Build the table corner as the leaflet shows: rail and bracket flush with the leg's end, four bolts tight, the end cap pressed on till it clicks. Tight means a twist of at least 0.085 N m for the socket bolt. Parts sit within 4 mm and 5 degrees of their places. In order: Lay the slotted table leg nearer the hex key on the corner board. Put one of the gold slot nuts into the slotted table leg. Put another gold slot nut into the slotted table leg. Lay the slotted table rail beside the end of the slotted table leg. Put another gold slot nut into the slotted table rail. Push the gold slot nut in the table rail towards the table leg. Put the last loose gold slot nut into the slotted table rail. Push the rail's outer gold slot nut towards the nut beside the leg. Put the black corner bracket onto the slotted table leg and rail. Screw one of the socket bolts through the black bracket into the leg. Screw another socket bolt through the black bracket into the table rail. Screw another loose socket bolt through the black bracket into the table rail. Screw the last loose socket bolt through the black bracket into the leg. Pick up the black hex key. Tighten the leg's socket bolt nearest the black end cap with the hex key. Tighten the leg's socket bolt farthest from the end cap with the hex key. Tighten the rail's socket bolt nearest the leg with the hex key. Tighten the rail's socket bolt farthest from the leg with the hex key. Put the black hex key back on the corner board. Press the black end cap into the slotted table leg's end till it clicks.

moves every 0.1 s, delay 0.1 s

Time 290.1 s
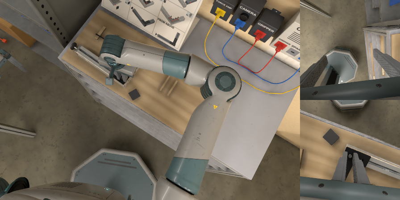C576 R473739330500600500401500516016e553673301 L378709314500600500556500583128e304673291

R501499498501428500500
R501499499500428500500
R500499499500428500500
R500499499500428500500
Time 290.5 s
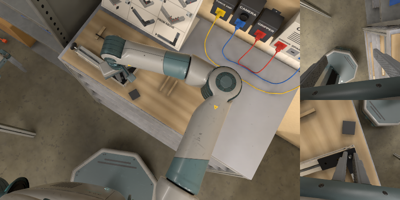C576 R473739330500600500423500437016e553675301 L378709313500600500556500583128e304673291

R500499499500428501500
R501499499500428501500
R501499499500428500500e500499500
R501499499500429500500
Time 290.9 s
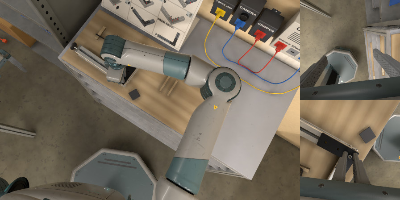C576 R473739330500600500497500400016e553676300 L378709313500600500556500583128e304673291

R501499499500429500500
R500499499500428500500
R501499499500428500500
R501499499500428500500
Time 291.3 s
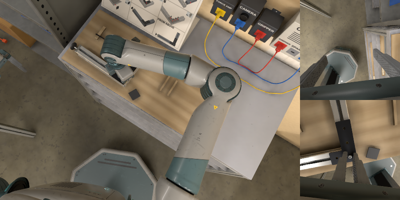C576 R473739330500600500573500431016e553676301 L378709313500600500556500583128e304673291

R501499499500428500500
R501499498500428500500
R501499498500428500500
R501500499500428500500e500498500
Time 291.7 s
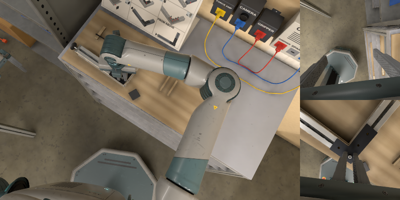C576 R473739330500600500600500510016e553677301 L378709314500600500556500583128e304673291

R501500499500428500500
R501499499500431500484
R501499499500450500500
R501499499500473500500
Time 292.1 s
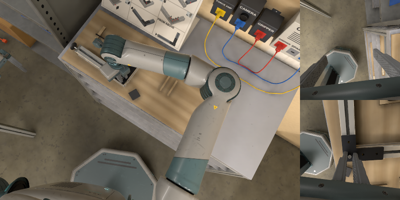C576 R473739330500600500560500580009e553676301 L378709313500600500556500583128e304673291

hold
R500499499501500500500
R500499499501521500500
R501499499500544500500
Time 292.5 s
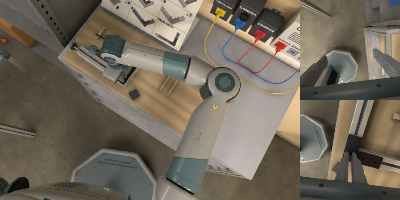C576 R473739330500600500549500587009e552676301 L378709314500600500556500583128e304673291

R501499499500562500500
R501499499500570500500
R501499499500571500500
R501499499500572500500
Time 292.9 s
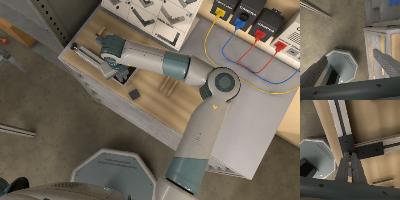C576 R473739330500600500594500535009e552676301 L378709313500600500556500583128e304673291

R501499499500572500500
R501499499501572500500
R501499499501572500500e500498500
R501499499501572500500
